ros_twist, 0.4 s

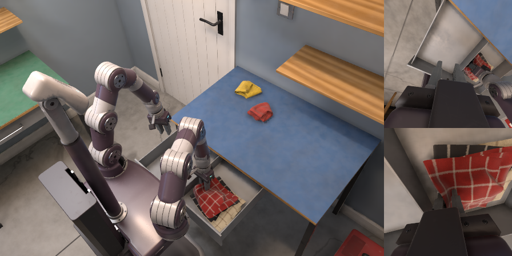R 360 -46 674, -12 -13 -98, 0 -99 13, 20. L 366 206 894, 8 -12 -99, 42 -90 14, 30. Base. Camera -162 -658 2066, 41 51 -76, 71 -70 -9

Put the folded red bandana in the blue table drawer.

right_twist: {linear: {x: -0.001, y: 0.013, z: 0.001}, angular: {x: -0.01, y: 0.01, z: 0.00}}
right_gripper: {position: 0.034}
left_twist: {linear: {x: 0.000, y: 0.000, z: 0.000}, angular: {x: 0.00, y: 0.00, z: 0.00}}
left_gripper: {position: 0.030}
cmd_vel: {linear: {x: 0.000, y: 0.000}, angular: {z: 0.000}}
